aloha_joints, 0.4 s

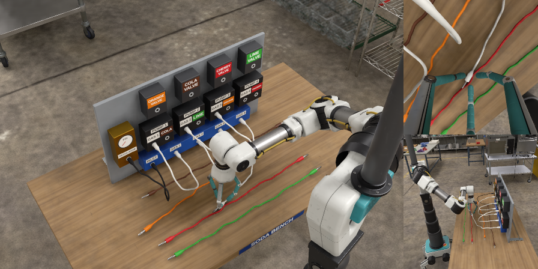R joints 49 34 -82 112 53 -89 -102, 454 -68 41, 0 0 -100, -100 2 0, 31, tips 0 -22 200, 19 11 200, -19 11 199. Torso joints 469. Base. Camera -214 737 1492, 47 -50 -73, -73 -68 -1
[0.860, 0.586, -1.427, 1.960, 0.924, -1.550, -1.782, 0.18, 0.000, -0.022, 0.200, 0.019, 0.011, 0.200, -0.019, 0.011, 0.199, 0.469, 0.000, 0.000, 0.000]

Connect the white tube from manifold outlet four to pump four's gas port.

[0.843, 0.572, -1.441, 1.908, 0.902, -1.512, -1.803, 0.14, 0.000, -0.020, 0.200, 0.017, 0.010, 0.199, -0.017, 0.010, 0.200, 0.469, 0.000, 0.000, 0.000]
